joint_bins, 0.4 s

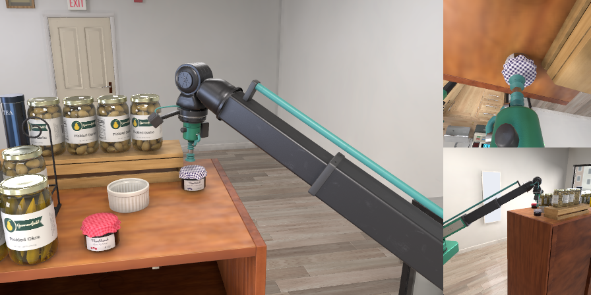R joints -6 119 284 222 0 -115 -73, 919 92 1493, 8 1 -100, 98 -19 8, 40. Torso joints 701. Camera 350 789 1789, 54 -79 -28, -82 -57 0

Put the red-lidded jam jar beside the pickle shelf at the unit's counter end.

110 129 130 132 128 127 147 255 128
